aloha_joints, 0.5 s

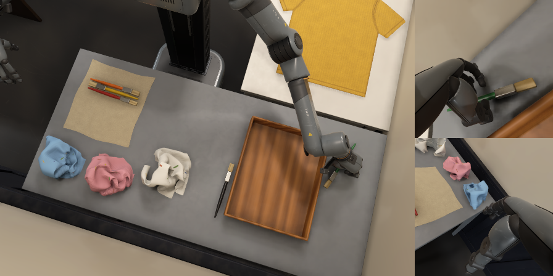R joints -19 39 28 132 64 -85 -17, 407 -409 201, 0 0 -100, 91 42 0, 96, tips 17 -13 122, 29 106 123, 6 107 125, -18 107 121. L joints 3 47 13 54 11 -57 66, 381 786 13, 0 1 -100, -8 -100 -1, 14, tips 17 -25 108, 26 -68 109, 6 -44 75, -13 -40 67. Torso joints 720. Base. Camera 647 347 1165, -19 -6 -98, -30 95 0
[0.058, 0.814, 0.221, 0.942, 0.192, -0.989, 1.154, 0.15, 0.017, -0.025, 0.108, 0.026, -0.068, 0.109, 0.006, -0.044, 0.075, -0.013, -0.040, 0.067, -0.327, 0.674, 0.485, 2.307, 1.113, -1.486, -0.300, 1.00, 0.017, -0.013, 0.122, 0.029, 0.106, 0.123, 0.006, 0.107, 0.125, -0.018, 0.107, 0.121, 0.720, 0.000, 0.000, 0.000]

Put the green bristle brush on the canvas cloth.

[0.082, 0.804, 0.201, 0.879, 0.181, -0.942, 1.164, 0.15, 0.017, -0.025, 0.108, 0.026, -0.068, 0.109, 0.006, -0.044, 0.075, -0.013, -0.040, 0.067, -0.327, 0.674, 0.485, 2.307, 1.112, -1.486, -0.300, 1.00, 0.017, -0.013, 0.122, 0.029, 0.106, 0.124, 0.006, 0.107, 0.125, -0.018, 0.107, 0.121, 0.720, 0.000, 0.000, 0.000]
